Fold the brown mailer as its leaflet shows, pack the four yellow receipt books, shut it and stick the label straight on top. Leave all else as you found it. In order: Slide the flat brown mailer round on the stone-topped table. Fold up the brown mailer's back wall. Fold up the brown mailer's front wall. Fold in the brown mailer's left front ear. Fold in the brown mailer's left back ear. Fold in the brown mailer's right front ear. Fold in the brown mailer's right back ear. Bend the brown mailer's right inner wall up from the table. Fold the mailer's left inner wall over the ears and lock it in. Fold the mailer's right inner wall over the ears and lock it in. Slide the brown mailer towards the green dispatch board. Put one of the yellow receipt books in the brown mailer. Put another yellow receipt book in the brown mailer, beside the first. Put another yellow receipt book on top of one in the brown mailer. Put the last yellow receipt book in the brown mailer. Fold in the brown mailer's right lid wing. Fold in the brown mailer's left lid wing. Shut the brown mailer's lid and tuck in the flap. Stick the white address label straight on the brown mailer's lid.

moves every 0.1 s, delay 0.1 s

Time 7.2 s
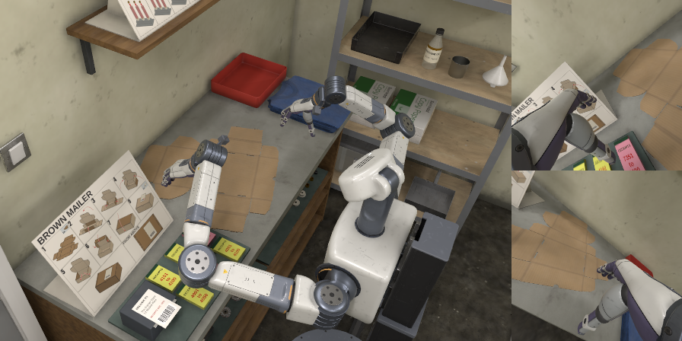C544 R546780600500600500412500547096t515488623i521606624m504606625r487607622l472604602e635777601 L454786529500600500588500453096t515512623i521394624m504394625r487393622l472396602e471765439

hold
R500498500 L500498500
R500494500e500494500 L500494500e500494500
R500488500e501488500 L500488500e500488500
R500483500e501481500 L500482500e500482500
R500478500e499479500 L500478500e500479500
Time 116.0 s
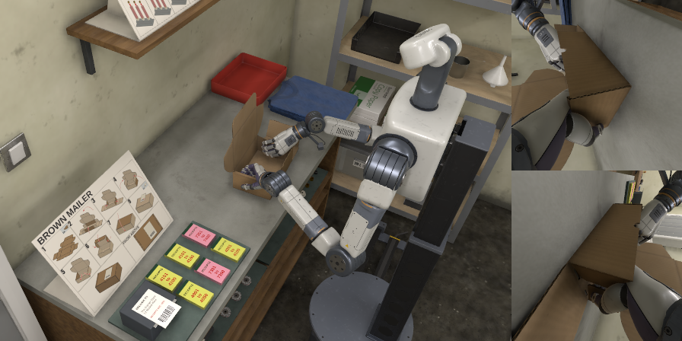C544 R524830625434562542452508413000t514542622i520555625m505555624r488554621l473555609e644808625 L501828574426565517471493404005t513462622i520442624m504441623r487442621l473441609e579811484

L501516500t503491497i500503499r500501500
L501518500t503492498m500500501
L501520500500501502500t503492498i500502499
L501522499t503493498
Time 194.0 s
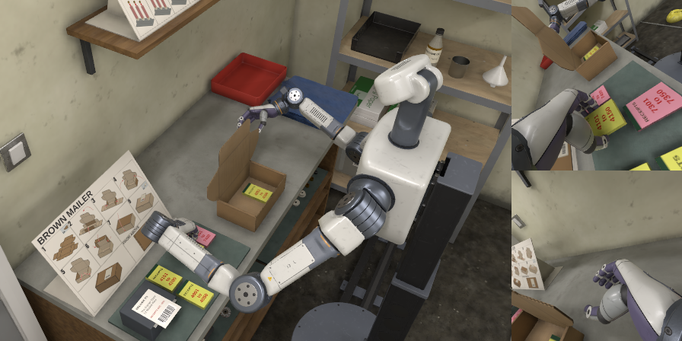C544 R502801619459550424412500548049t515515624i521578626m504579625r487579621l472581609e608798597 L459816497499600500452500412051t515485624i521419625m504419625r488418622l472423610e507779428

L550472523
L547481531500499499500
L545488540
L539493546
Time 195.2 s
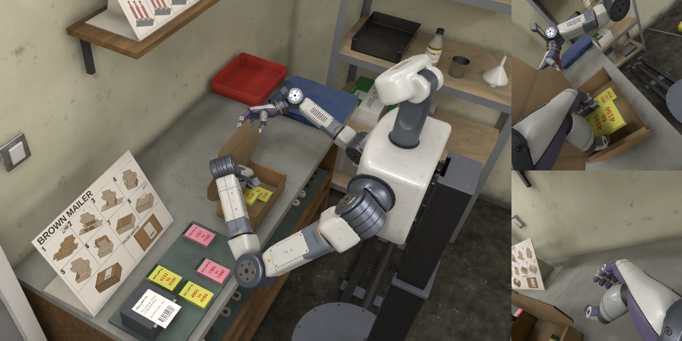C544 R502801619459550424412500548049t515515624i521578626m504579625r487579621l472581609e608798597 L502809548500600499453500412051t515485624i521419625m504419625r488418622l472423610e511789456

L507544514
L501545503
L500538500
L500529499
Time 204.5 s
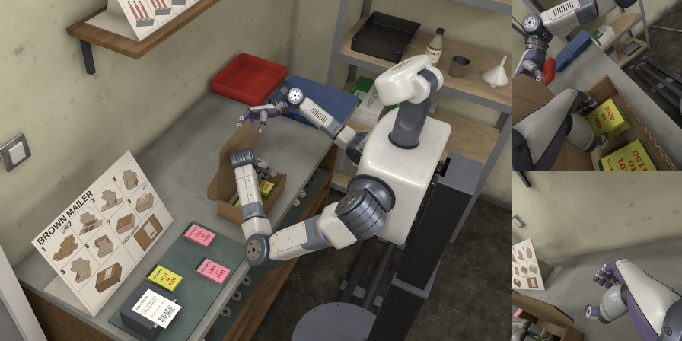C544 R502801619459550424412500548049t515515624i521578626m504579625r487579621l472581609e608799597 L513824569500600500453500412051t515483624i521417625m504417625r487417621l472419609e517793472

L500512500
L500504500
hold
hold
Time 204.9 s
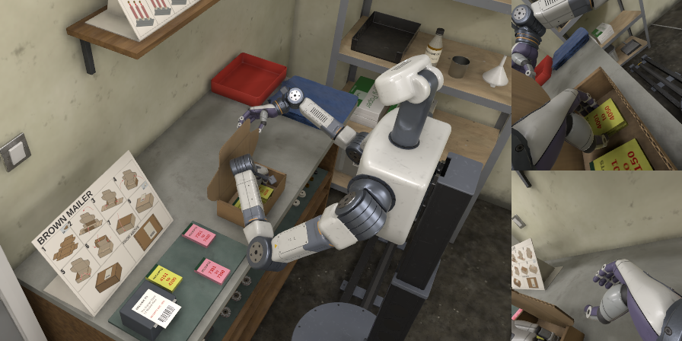C544 R502801619459550424412500548049t515515624i521578626m504579625r487579621l472581609e608799597 L513828569499600500453500412051t515483624i521417625m504417625r487417621l472419609e518793471

hold
Lt500489499i500506500m500503500r500502500
Lt500499500i500500501m500501500r500500501
L500500500t500502500i500498500m500498500r500498500l500498500
L500499500t500504500i500496500m500496500r500496500l500497500
L500489499t500509500i500494500m500494500r500494500l501496500
L500474499i500496500m500496500r500498500
L499460495t500505500i500501500m500501500
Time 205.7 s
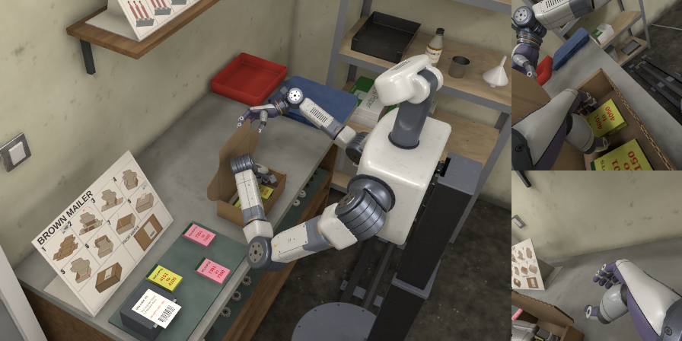C544 R502801619459550424412500548049t515515624i521578626m504579625r487579621l472581609e608799597 L513826569500600500453500412064t515490625i521411626m504412625r487412622l473415609e518793471

L496454487l500498500
L489460474t500501500m500501500r500499500l499495499
L481475459r500499500
L476489449t500501500i500499500m500499500l500499500
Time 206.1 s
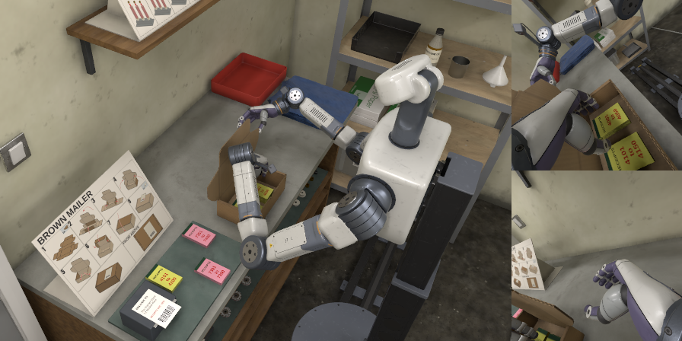C544 R502801619459550424412500548049t515515624i521578626m504579625r487579621l472581609e608799597 L509809560499600500453500412066t515493625i521413626m504413625r487412622l473411609e512789465

L473495445t500501500r500499500
L472496445t500502500i500498500m500499500l501500500
L473496446m500499500l500498500
L473498446m500498500r500499500e502494457
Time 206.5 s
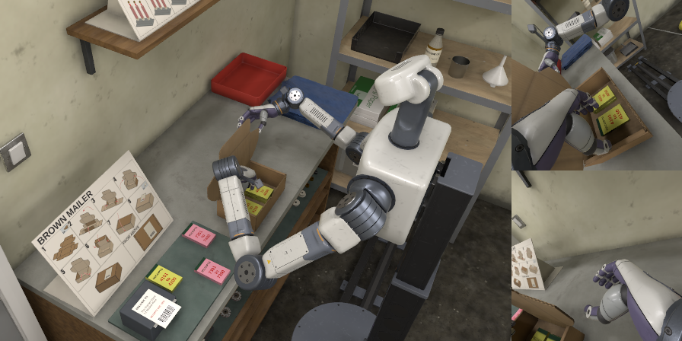C544 R502801619459550424412500548049t515515624i521578626m504579625r487579621l472581609e608799597 L500807541499600501453500412068t515495625i521412626m504412625r487411622l473411609e510788451

L473499446m500499500l499499500
L472500446
L472500447
L468501449
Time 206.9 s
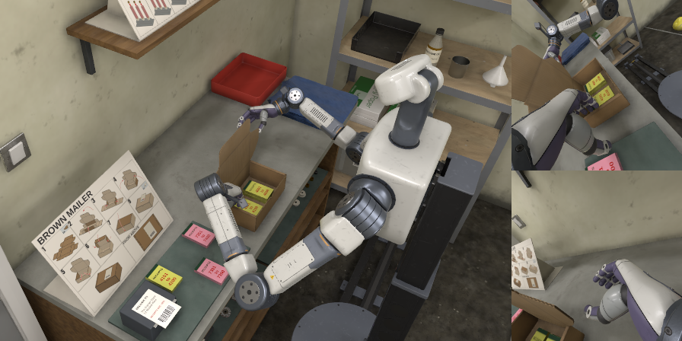C544 R502801619459550424412500548049t515515624i521578626m504579625r487579621l472581609e608798597 L487807518499600501453500412069t515495625i521411626m504411625r487411622l472409609e510784431

L463504453
L458506457
L456507459
L456508458t500501500i500499500m500499500r500499500l500499500
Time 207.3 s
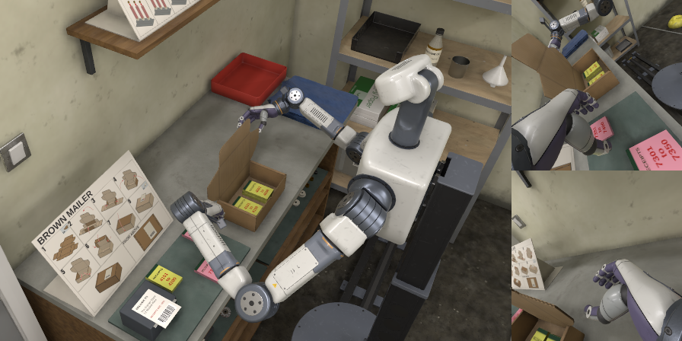C544 R502801619459550424412500548049t515515624i521578626m504579625r487579621l472581609e608798597 L471809501500600500453500412069t515495625i521411626m504411625r487411622l472409609e509779423

L457510458
L458513458t500502500i500498500m500498500r500498500l500498499
L458515459
L458518460t500503500i500497500m500497500r500497500l500496499
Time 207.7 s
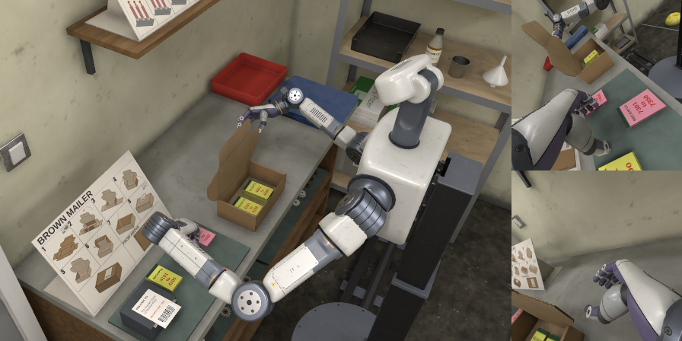C544 R502801619459550424412500548049t515515624i521578626m504579625r487579621l472581609e608798597 L454813485500600501453500412073t515497625i521409626m504409625r487409622l473410609e506774422

L458520461
L467517470
L483510484
hold
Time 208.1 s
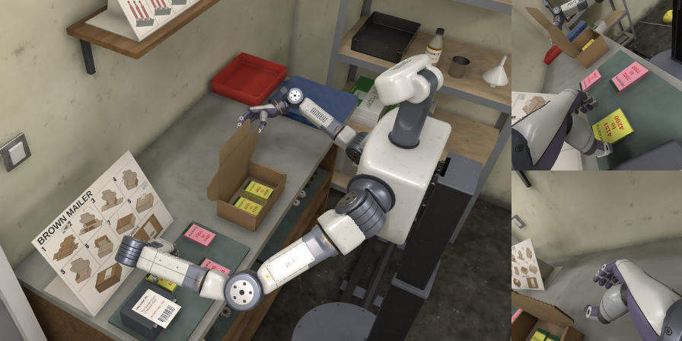C544 R502801619459550424412500548049t515515624i521578626m504579625r487579621l472581609e608798597 L441819473500600501453501412077t515499625i521407626m504407625r487407622l472406607e502771426

L500500500
hold
hold
L501514501
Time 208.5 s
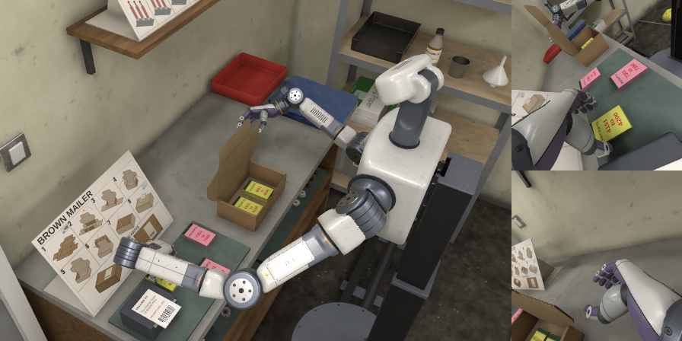C544 R502801619459550424412500548049t515515624i521578626m504579625r487579621l472581609e608798597 L441820473499600500453500412077t515499625i521407626m504407625r487407622l472406607e501770427

L502525502500501499500t500498500i500502500m500502500r500502500l500502501
L503527503t500495500i500501500
L501518501500501500500t500497500i500502500m500504500r500504500l500504501
L500510500t500498500i500503500
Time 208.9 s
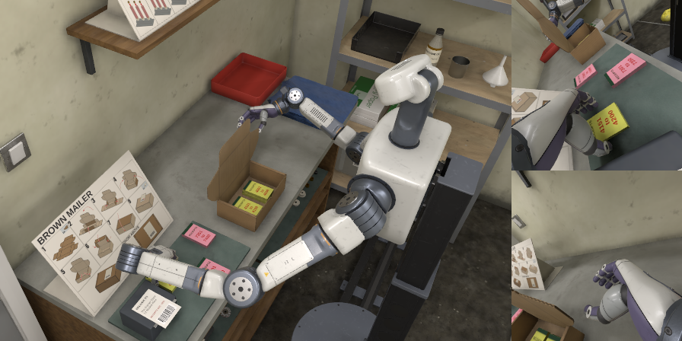C544 R502801619459550424412500548049t515515624i521578626m504579625r487579621l472581609e608798597 L441828474500600500452500412072t515496625i521409626m504409625r487409622l473408608e502773430

L500505500
Lt500497500i500499500
Lt501489500i500503500m500503500
Lt501487500i500505500m500504500r500503500l500502501
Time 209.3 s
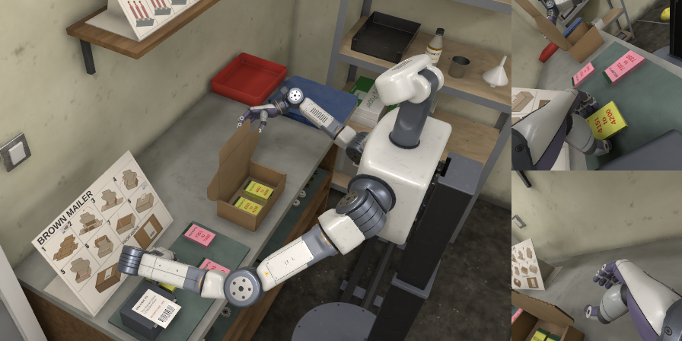C544 R503801619459550424412500548049t515515624i521578626m504579625r487579621l472581609e608798597 L441829474500600500452500412068t515494625i521410626m504411625r487411622l472410608e502773430

Lt501481499i500509500m500507500r500505500l500503501
Lt501481497i500510499m500507499r500502500l500502501
Lt501483497i500511499m500508499r500507500l500505500
Lt500490498i500509499r500509500l500509500
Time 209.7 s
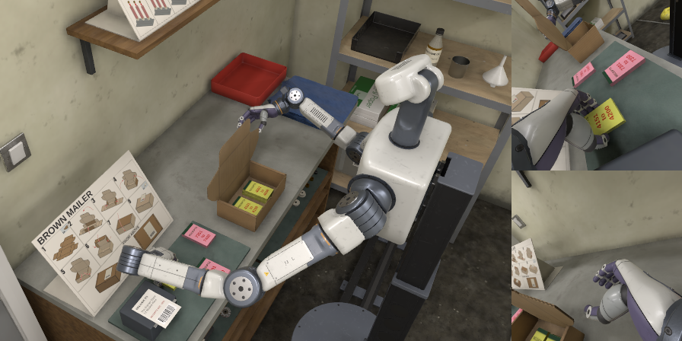C544 R502801619459550424412500548049t515515624i521578626m504579625r487579621l472581609e608798597 L441829474500600500452500412052t516482624i521416625m504416625r487415622l473413610e502773430

Lt500492499i500507500
Lt499494499i500505500m500506500r501500500
Lt499487498i500508500m500506500r501500500
Lt500480496i500510499m501507499r501501500
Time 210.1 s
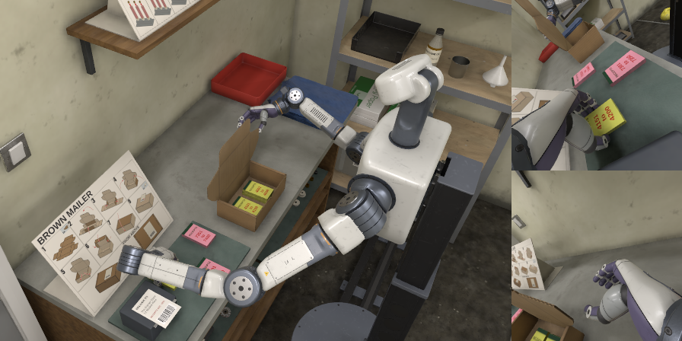C544 R503801619459550424412500548049t515515624i521578626m504579625r487579621l472581609e608798597 L441829474500600500452500412052t516484624i521417625m504418625r488418622l473421609e502773430

Lt500479496
Lt500479496i500512499m501509499l500502500
hold
Ll500501500
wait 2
L501487500
L504472503
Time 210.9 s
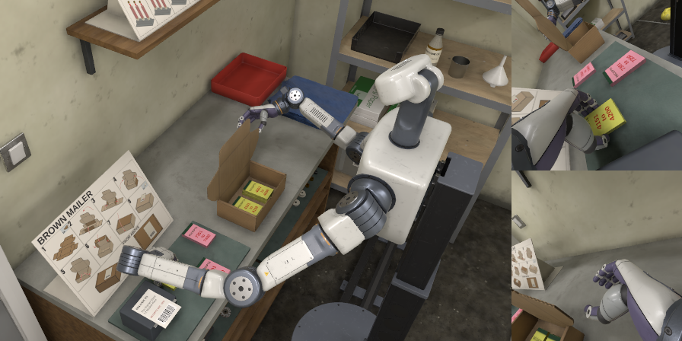C544 R502801619459550424412500548049t515515624i521578626m504579625r487579621l472581609e608798597 L441829474500600500452500412051t516484624i521418625m504418625r488418622l473423609e502773429

L515463515
L529466528
L539473536
L541478540
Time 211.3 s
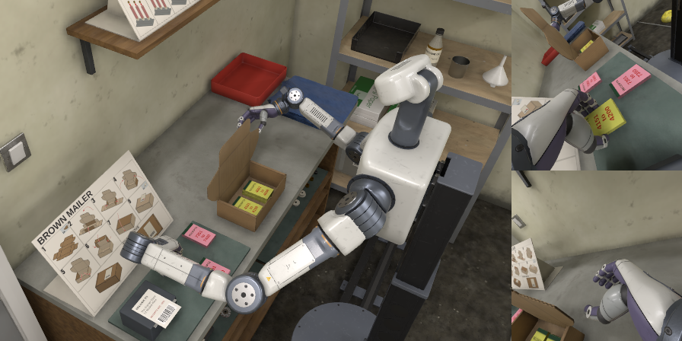C544 R502801619459550424412500548049t515515624i521578626m504579625r487579621l472581609e608798597 L449816481500600500452500412051t516484624i521418625m504418626r488418622l473423609e505774424

L542483541500499499500
L542485541
L543489542
L543492542
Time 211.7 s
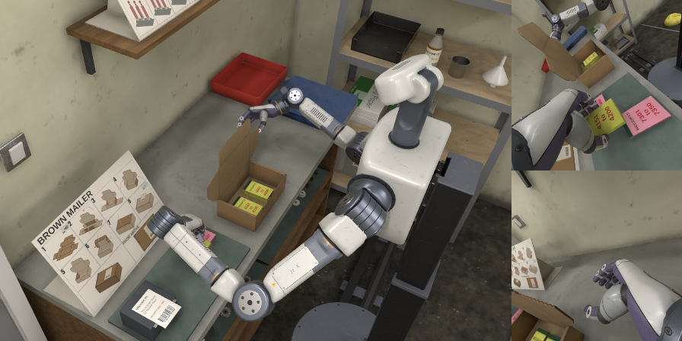C544 R502801619459550424412500548049t515515624i521578626m504579625r487579621l472581609e608798597 L466810496500600499453499412051t516484624i521418625m504418626r488418622l473423609e509779423

L543494543
L541495543500499500500
L537495546
L532494551
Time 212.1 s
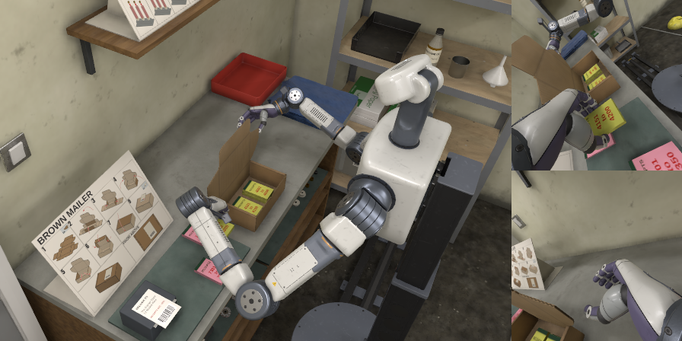C544 R502801619459550424412500548049t515515624i521578626m504579625r487579621l472581609e608798597 L481808510500600499453499412051t516484624i521418625m504418626r488418622l473423609e510782427

L528493555
L525495555
L524498554
L524504553501500500500
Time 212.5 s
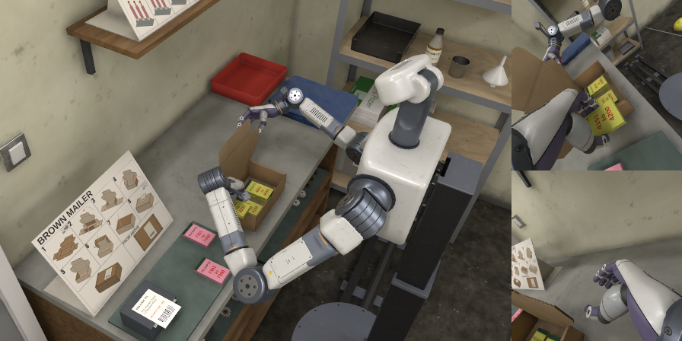C544 R502801619459550424412500548049t515515624i521578626m504579625r487579621l472581609e608798597 L494805533500600499453499412051t516484624i521418625m504418626r488418622l473423609e509786446

L523516547
L519528538
L512539523
L506544511
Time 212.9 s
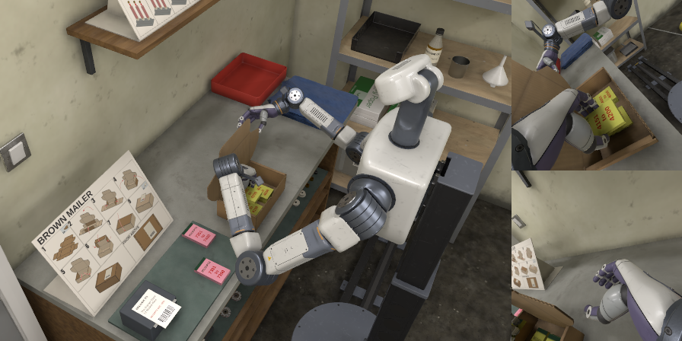C544 R502801619459550424412500548049t515515624i521578626m504579625r487579621l472581609e608798597 L502811549500600499453499412051t516484624i521418625m504418626r488418622l473423609e511789456

L501538502t501479496i500511499m500509498r499502499
L500528500
L500520500
L501517500
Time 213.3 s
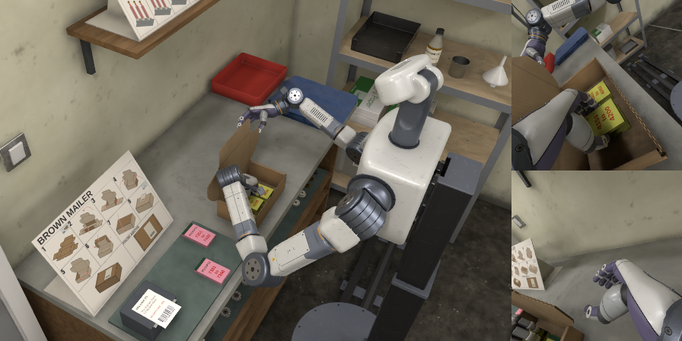C544 R502801619459550424412500548049t515515624i521578626m504579625r487579621l472581609e608798597 L504826552500600500453500412051t516484624i521418625m504418625r487418621l473423609e516793457

L500511500
hold
hold
hold
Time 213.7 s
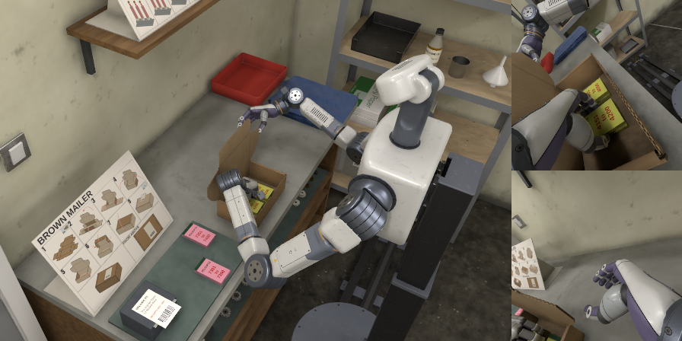C544 R503801619459550424412500548049t515515624i521578626m504579625r487579621l472581609e608798597 L504829552500600501453501411051t516484624i521418625m504419625r487418621l473423609e516794457

hold
R495500483500499500500
R494500466e501511483
R507501462e513515479
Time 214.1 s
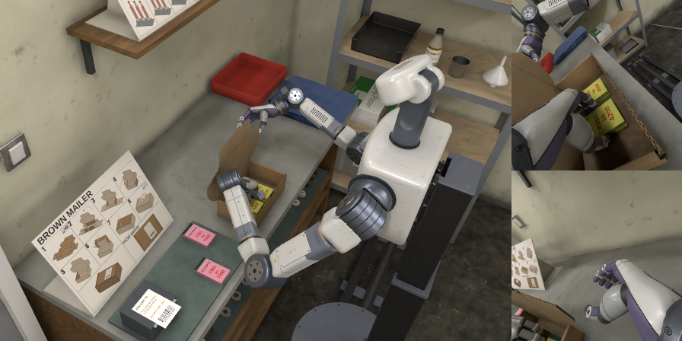C544 R502801615459550424412500547049t515515624i521578626m504579625r487579621l472581609e608800594 L504829552500600501453500412051t516484624i521419625m504419625r487419621l473423609e516794456

R524501472t500497500i500503500m500502500r500502500l500502500
R529502473
R521502468t501496500r500502500l500502500
R506500463499499500500t501494500
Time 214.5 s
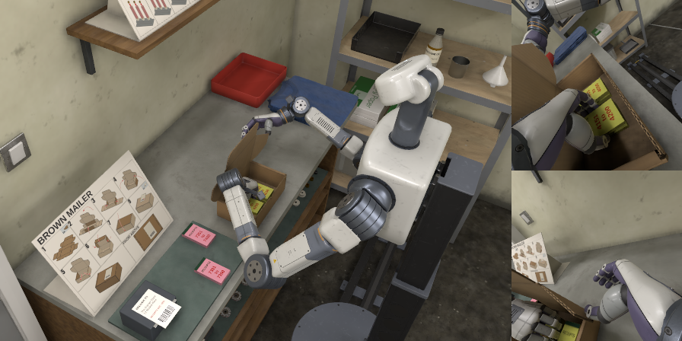C544 R508801604459550424412500547049t514516624i521581626m504580625r487580621l472583609e616804589 L504829552500600501453501412051t516484624i521419625m504419625r487419621l473423609e516794457

R494497463t502498500r500498500l500498500
R490496471t502498500i500497500m500498500
R491496482t502502500i500495499m500495500r500495500l500495500
R493497490i500495500
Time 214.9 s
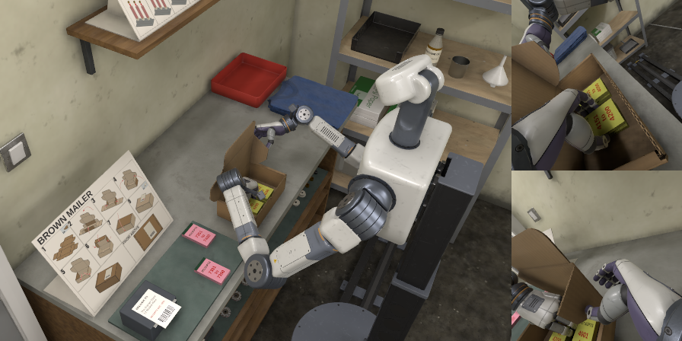C544 R508800591460550423411500546050t513515624i521581626m504580625r487580621l473582609e618807583 L504829552500600501453501412051t516484624i521419625m504419625r487419621l473423609e516794457

R494498492t502505500i500498500m500499500r500495500l500495500
R494498493t502511499i499496500m500499500 Lt499479496
R494498494t502513498i499494499m500498499r500496500l500496500
R493498495
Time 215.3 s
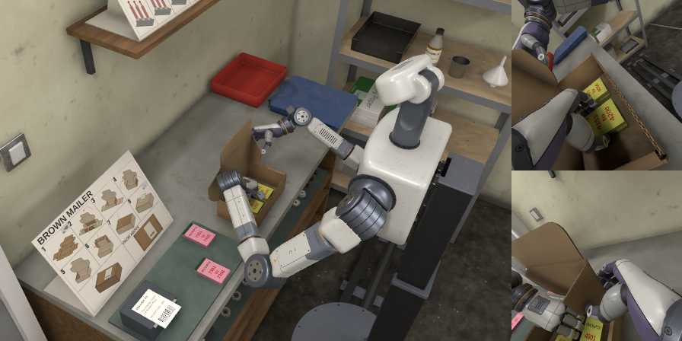C544 R506799587460550423411500546038t514522624i521574625m504576625r487574621l473576609e616808581 L504829552500600501453500412051t516485624i521419625m504419625r487419621l473423609e516794457

R493498496t501501500i500499500m500499500
R494498497t501501501i501497500m500498501r500497500l500497500
R495498498t502502500m500498500r500497500
R495499498i500498500m500497500r500497500l500497500
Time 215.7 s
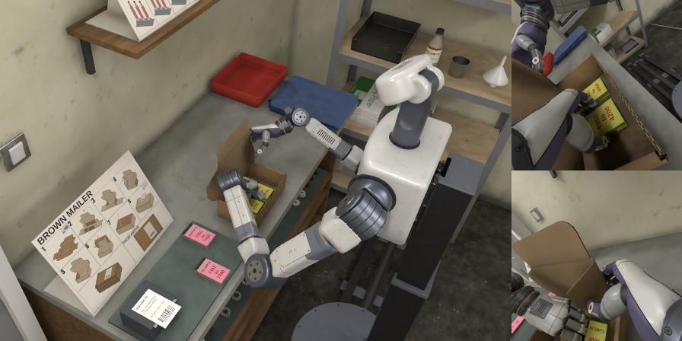C544 R504798585460550423411500546032t514526623i521571625m504574625r487571621l473572609e614808581 L504829552500600501454500411051t516485624i521419625m504419625r487419621l473423609e516794457

R495499498t502504500i500498500m500497500r500497500l500497500
R495499499
R495499499t502504500i500498500r500498500l500498500
R495499500t502504500i500497500m500498500r500498500l500498500
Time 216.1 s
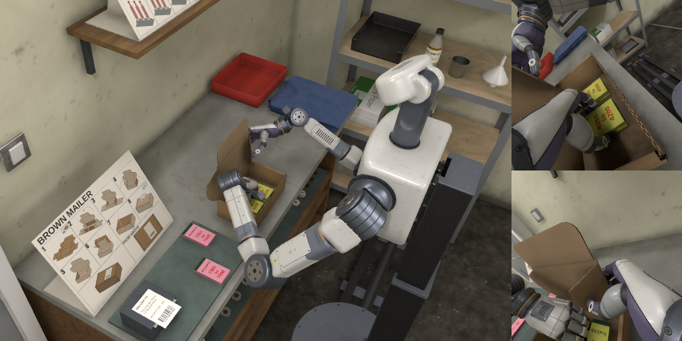C544 R503797585460550423411500546028t514527624i521570625m504571625r487568622l473569609e613807581 L504829552500600501454500411051t516485624i521419625m504419625r487419621l473423609e516794456

R496500500t501504500r500498500l500498500
R496501500t501504499i500497499m500498499r500497500l500498500
Rt502507498i500496499m500497499r500497500l500497500
R497501500t502507498
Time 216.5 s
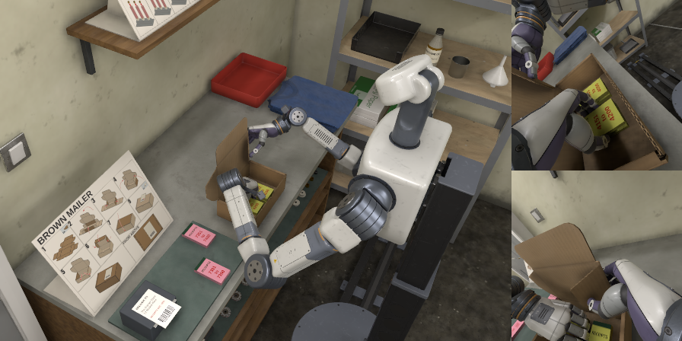C544 R501797584460550423411500546023t514529624i521567625m504568625r487565622l473567609e612807581 L504829552500600501454500411051t516485624i521419625m504419625r487419621l473423609e516794457

Rt501507499i500497500m500498500
Rt501507498i500496499m500498500
Rt501508498i500496499r500498500
Rt501509498i500494499m500498500l500499500
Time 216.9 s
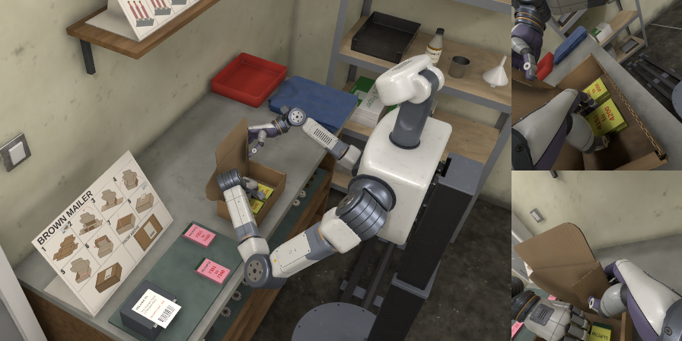C544 R501797584460550423411500546016t515534623i521565624m504565624r487563622l473565609e612807581 L504829552500600501454500411051t516485624i521419625m504419625r487419621l473423609e516794457

Rt500502500i500497500m500499500
Rt500502499i500497499
Rt499500500i500499500
Rt500502500i500498500m500499501r500498500l500498500
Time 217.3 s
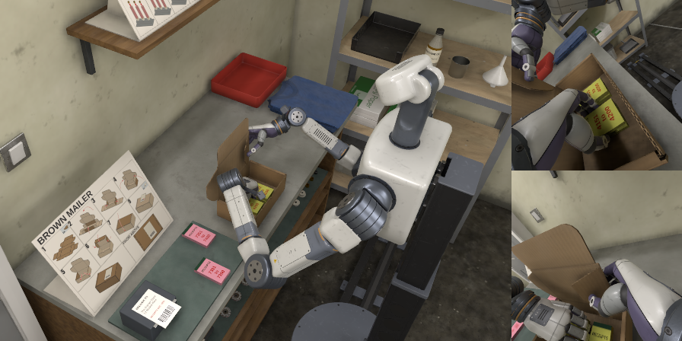C544 R501797584460550423411500547013t515536623i521563624m504564624r487562622l473564609e612807581 L504829552500600501454500411051t516485624i521419625m504419625r487419621l473423609e516794457

Rm500499500
Rt500504499i500497499
Rt500506498i500496499m500499499r501498499 Lt499479496r501502500
Rt500508498m500499500r501497499
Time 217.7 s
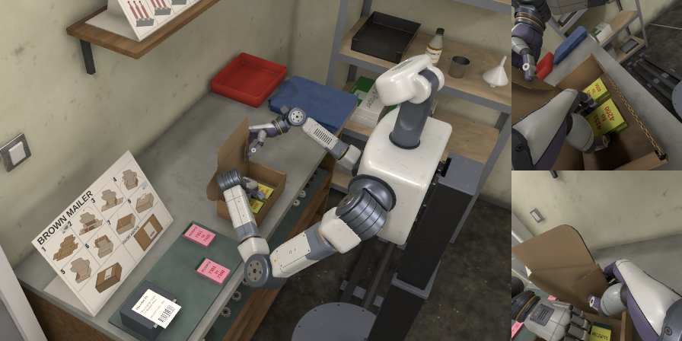C544 R501797584460550423411500546012t515535623i521562625m504563624r487561622l473562609e612807581 L504829552500600501454500411051t516485624i521419625m504419625r487419621l473423609e516794457

Rt500507498
Rt500507498i499495499m500498500l500499500
Ri499495499m500497500l500498500
Rr500498499
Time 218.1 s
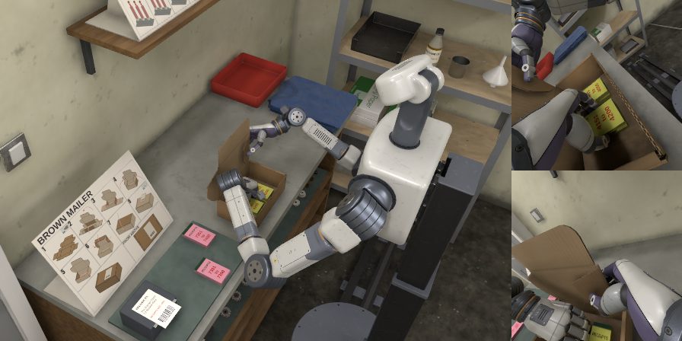C544 R501797584460550423411500546007t515539622i521560624m504562624r488560621l473562609e612807581 L504829552500600501454500411051t516485624i521419625m504419625r488419621l473423609e516794457

Rt500505499i500495499l500498500
Rt500506499m500498500
hold
Rt500507497i500495498m500498499l499498500
Rt500508497i500494498m500497499
Rl500498500
Rl501499500
hold
Rt501510497i500494498
Rt500508498i500495499
hold
Ri499494498
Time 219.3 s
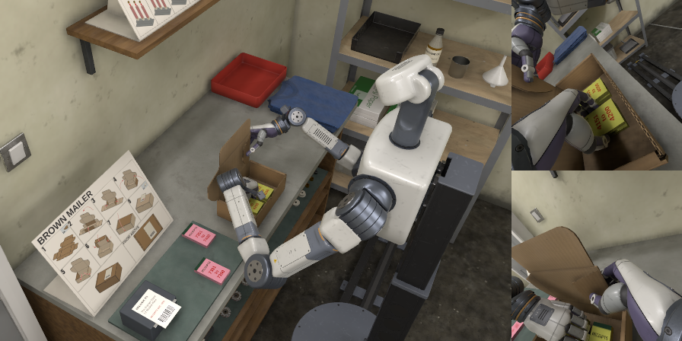C544 R501797584460550423411500546004t514539623i521558625m504559625r488559621l473558609e612807581 L504829552500600501454500411051t516485624i521419625m504419625r488419621l473423609e516794457

R500501501t500505498i500497499m500498499
R501501501t500501500i500500499m500499500r500499500l500499500
R502502502t500498500i500502500m500502500r500502500l500502500
R503502503t500497500i500504500m500504500r500504500l500503500
R504503505t500499499i500501500m500501499r500502500l500502500
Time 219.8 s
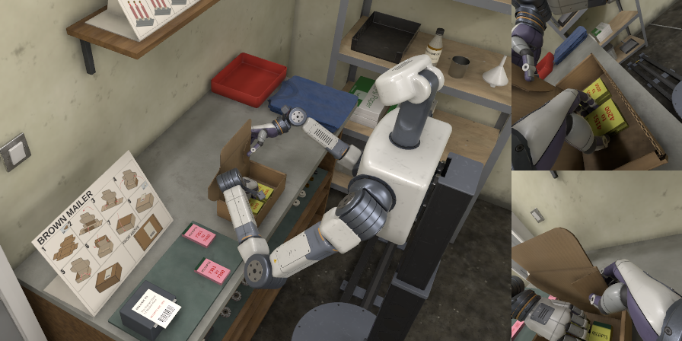C544 R502797585460550423411500546010t515536624i521561625m504561625r488561621l473560609e613807581 L504829552500600501454501411051t516485624i521419625m504419625r488419621l473423609e516794457

R506503507t500499500i500502500m500502500r500502500l500503500
R508505514t500489500i500510500m500510500r500510500l500510500
R511508525t500482500i500516500m500513500r500511500l499515500
R510509528t500481500m500512500r500511500l500513500
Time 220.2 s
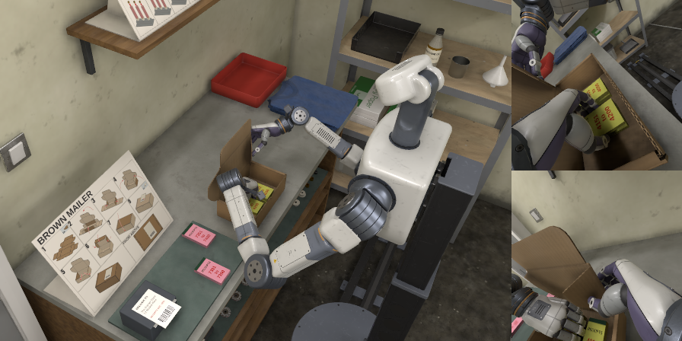C544 R505799590460550423411500546031t515525624i521571625m504571625r488570621l473570610e616807583 L504829552500600501454501411051t516485624i521419625m504419625r488419621l473423609e516794457

R506505519t500491500i500504500m500505500r500505500e503499505
Rt500499500m500500501
R499500500t501503500
Ri500499500
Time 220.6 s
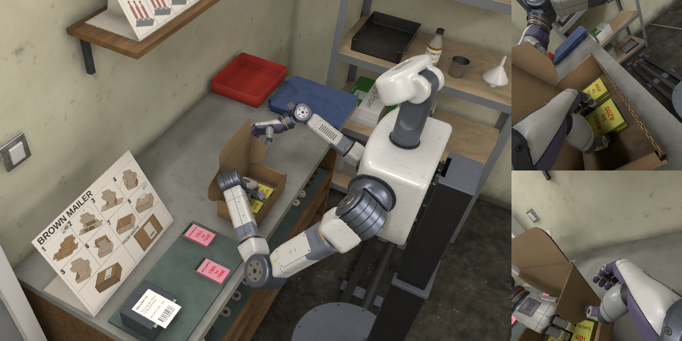C544 R507800594460550423411500546043t515517624i521576625m504575626r488575621l473577610e616807584 L504829552500600501454501411051t516485624i521419625m504419625r488419621l473423609e516794457

hold
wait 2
Lt499483497i500508499m500506499r500501500
Rt500500501 Lt499494500i500503500m500502500
R500501502i500501500m500499499r500499500l499499500 L499505499t500501500i500499500m500499500r500499500l500499500
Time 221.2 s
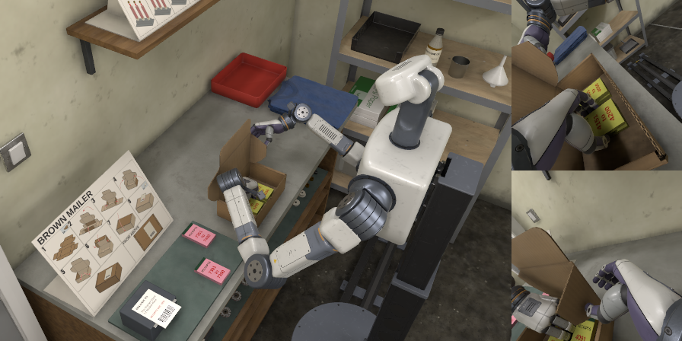C544 R507800594460550423411500546041t515519624i521575625m504575626r488575621l473577610e616807584 L504829552500600501454500411051t516485624i521419625m504419625r488419621l473423609e516794457

R509501512501500500500t500504500i500498500m500498499 L499501499t500503500i500497500m500497500r500497500l500497500
R520500522502501500500t500509499i499495500m500496499r500497500l500497500 L500494499t500504500i500495500m500495500r500495500l500495500
R528498517505501501500t501515497i499492499m500495499 L501481500t500507500i500494500m500494500l501493500
R531496503507500502500t500503500i500496500m500496500r500496500l500497500 L501467499t500505500i500498500m500497500l500493500
